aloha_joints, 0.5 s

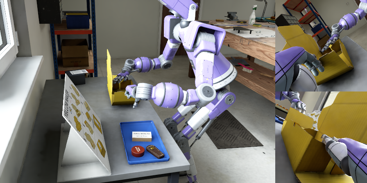R joints 29 33 -7 102 92 -55 -58, 455 -139 3, 15 51 -85, 54 68 50, 29, tips 51 105 75, 27 144 97, 4 154 102, -17 145 97. L joints 44 46 -5 92 108 -81 -73, 462 228 84, 9 -45 -89, -17 87 -46, 61, tips 15 -9 124, 24 -85 126, 6 -84 125, -10 -40 66. Torso joints 360. Base. Camera 703 1444 655, -20 -90 -39, -98 21 2
[0.774, 0.800, -0.090, 1.610, 1.886, -1.406, -1.273, 0.63, 0.015, -0.009, 0.124, 0.024, -0.085, 0.126, 0.006, -0.084, 0.125, -0.010, -0.040, 0.066, 0.503, 0.578, -0.115, 1.772, 1.612, -0.955, -1.008, 0.30, 0.051, 0.105, 0.075, 0.027, 0.144, 0.097, 0.004, 0.154, 0.102, -0.017, 0.145, 0.097, 0.360, 0.000, 0.000, 0.000]

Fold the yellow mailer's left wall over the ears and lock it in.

[0.956, 0.703, -0.237, 1.602, 1.862, -1.495, -1.231, 0.64, 0.015, -0.009, 0.124, 0.024, -0.085, 0.126, 0.006, -0.085, 0.126, -0.010, -0.040, 0.065, 0.509, 0.575, -0.128, 1.755, 1.598, -0.959, -1.002, 0.31, 0.050, 0.104, 0.077, 0.027, 0.144, 0.097, 0.004, 0.154, 0.102, -0.019, 0.142, 0.101, 0.360, 0.000, 0.000, 0.000]
